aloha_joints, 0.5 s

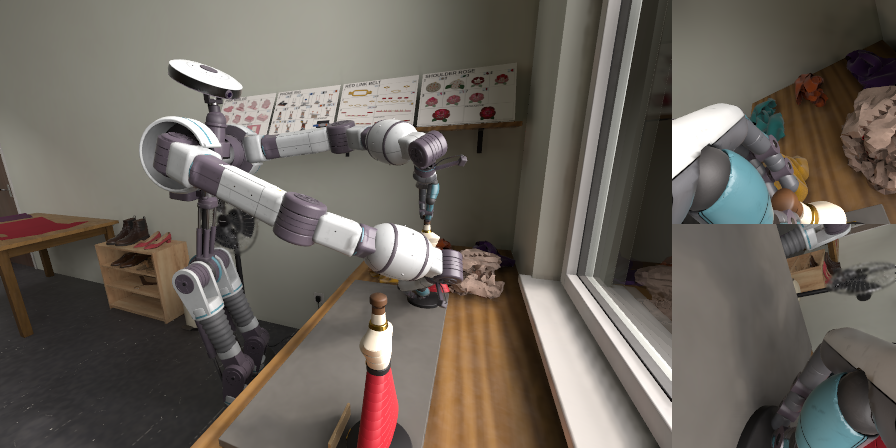R joints 79 24 -94 43 -40 83 11, 763 -92 853, 22 64 -74, -94 34 1, 0, tips 20 49 152, 26 65 155, 9 55 85. L joints 107 -2 -104 54 81 -112 141, 797 -60 1138, 0 0 -100, -2 -100 0, 17, tips 21 -40 153, 34 -78 154, 8 -77 154. Torso joints 554. Base. Camera 639 -1113 1378, -14 96 -25, 99 14 -4
[1.862, -0.034, -1.823, 0.947, 1.415, -1.949, 2.453, 0.14, 0.021, -0.040, 0.153, 0.034, -0.078, 0.154, 0.008, -0.077, 0.154, 1.382, 0.413, -1.644, 0.754, -0.698, 1.441, 0.201, 0.00, 0.020, 0.049, 0.152, 0.026, 0.065, 0.155, 0.009, 0.055, 0.085, 0.554, 0.000, 0.000, 0.000]

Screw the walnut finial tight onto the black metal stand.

[1.951, 0.239, -1.872, 1.453, 1.147, -1.423, 1.745, 0.02, 0.026, -0.072, 0.139, 0.031, -0.061, 0.149, 0.008, -0.062, 0.148, 1.380, 0.402, -1.648, 0.736, -0.705, 1.440, 0.195, 0.00, 0.021, 0.051, 0.152, 0.027, 0.064, 0.155, 0.009, 0.055, 0.084, 0.553, 0.000, 0.000, 0.000]
